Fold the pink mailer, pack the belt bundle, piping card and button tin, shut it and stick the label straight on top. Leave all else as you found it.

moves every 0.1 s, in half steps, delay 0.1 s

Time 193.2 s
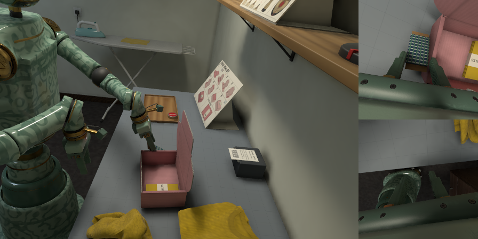C529 R441642412514599502510500400044e401584346 L495648462542591502515495401048e428602518

L485554529
L484566520
L488574510
L505502497501500502500 B500500500
hold
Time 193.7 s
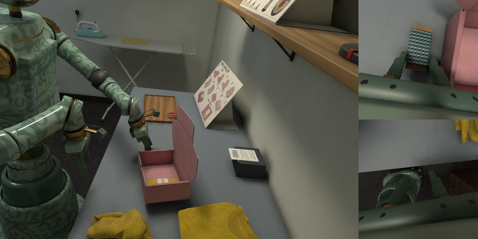C529 R441642412514599502510500400044e401584346 L492658467541591503515496401049e426608524

hold
L496502505
hold
L497502502501500502500
L479500511509500506500
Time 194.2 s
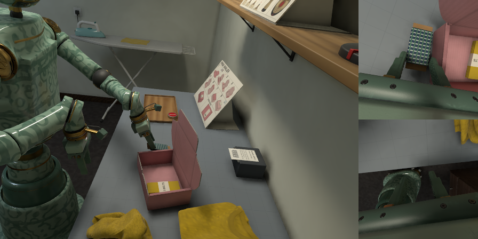C529 R442642412514599502510500400044e402584346 L494650466544590500516493402048e427606525

L465502520514500510500
L459506522515500512500
L459514522514500510500
L465526516509500506500
L476534511e490512511
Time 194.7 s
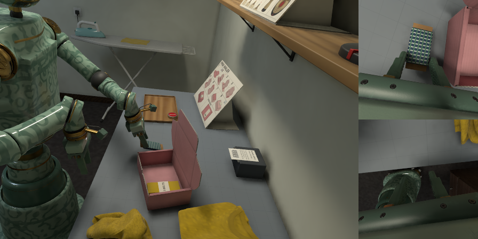C529 R442642412514599502510500400044e402584346 L486652471537592510516504401048e425609525

L485538507
L495532503
L498518501
L498506501499500503500
hold
